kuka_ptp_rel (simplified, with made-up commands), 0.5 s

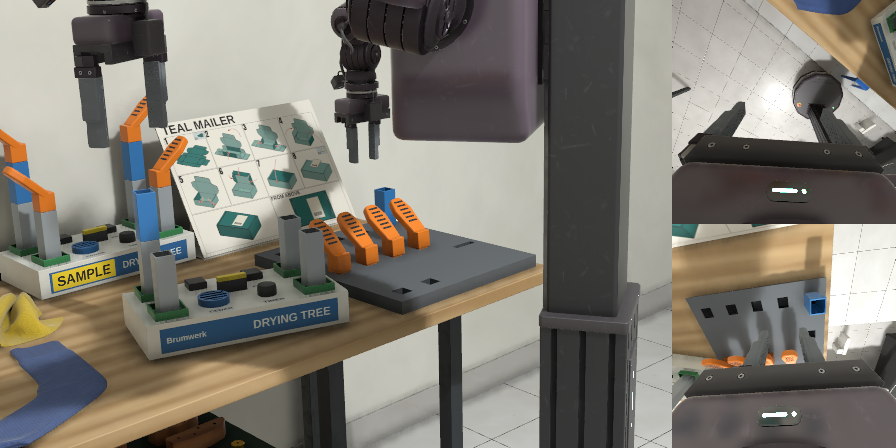R joints 101 72 -125 58 -70 16 -72, 431 -628 191, 0 1 -100, -51 -86 -1, 43. L joints 14 135 -5 126 -69 42 126, 335 386 434, 0 0 -100, 0 -100 0, 110. Torso joints 829. Base. Camera -279 1340 616, 36 -90 -26, -93 -36 -4

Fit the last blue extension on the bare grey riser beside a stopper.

R: PTP_REL {A1 -16.82, A2 -9.18, A3 -2.06, A4 -24.31, A5 9.12, A6 17.03, A7 -9.27}
L: PTP_REL {A1 0.39, A2 0.49, A3 0.21, A4 -0.34, A5 -0.43, A6 0.85, A7 -0.50}
SET_torso({t1 -5.2})
